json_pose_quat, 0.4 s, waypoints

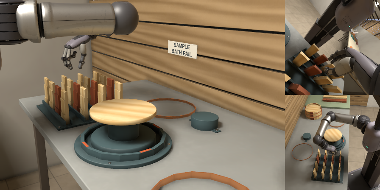R 386 -78 177, -7 4 -100, -87 48 7, 22, tips 13 22 105, 20 57 106, 6 57 105, -8 34 56. Base. Camera -395 -772 380, 84 46 -29, 48 -88 0
{"arm": {"position": [0.386, -0.078, 0.177], "rotation": [0.019, 0.508, -0.860, -0.032], "gripper": 0.022, "thumb": [0.013, 0.022, 0.105], "index": [0.020, 0.057, 0.106], "middle": [0.006, 0.057, 0.105], "ring": [-0.008, 0.034, 0.056]}, "base": [0.000, 0.000, 0.000]}

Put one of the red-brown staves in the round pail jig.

{"arm": {"position": [0.386, -0.078, 0.151], "gripper": 0.020, "thumb": [0.013, 0.023, 0.105], "index": [0.020, 0.055, 0.106], "middle": [0.006, 0.056, 0.105], "ring": [-0.009, 0.034, 0.056]}}
